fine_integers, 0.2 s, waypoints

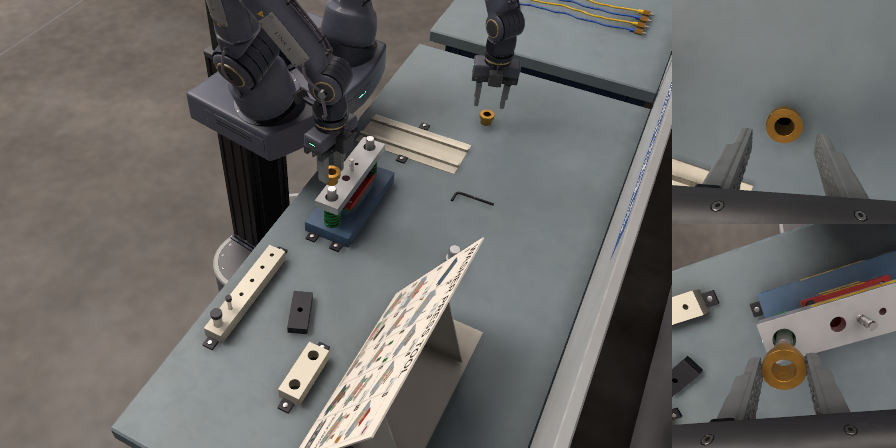R 323 -247 187, 0 0 -100, 4 100 0, 37. L 408 301 70, 0 0 -100, 89 46 0, 54. Base. Camera 975 -1068 1165, -42 53 -74, 79 61 0
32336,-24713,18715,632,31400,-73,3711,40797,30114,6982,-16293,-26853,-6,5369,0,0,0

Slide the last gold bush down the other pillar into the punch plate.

32363,-24656,17289,638,31396,-10,40,40728,30151,4612,-16290,-26856,0,5369,0,28,2
